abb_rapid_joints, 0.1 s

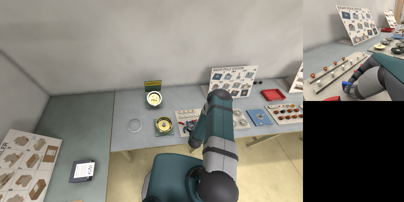R joints 5 82 120 -80 57, 497 -2 836, 54 46 -70, 68 -73 5, 0, tips 15 37 125, 16 57 126, 6 44 74. Torso joints 817. Base. Head 14 55. Camera 10 190 1758, 56 14 -82, 24 -97 0
MoveAbsJ [5.0,82.2,120.0,-79.9,56.8], vmax, fine, tool0;
g_MoveTo 0.0;
Set_thumb [15.1,36.6,124.7];
Set_index [15.9,56.9,125.7];
Set_middle [6.4,43.7,73.7];
Set_torso [817.3];
Set_base [0.0,0.0,0.0];
Set_head [14.0,55.0];

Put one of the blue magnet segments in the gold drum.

MoveAbsJ [5.0,81.0,120.5,-77.6,54.8], vmax, fine, tool0;
Set_thumb [16.3,44.2,122.2];
Set_index [17.0,50.3,123.3];
Set_middle [6.4,43.7,71.2];
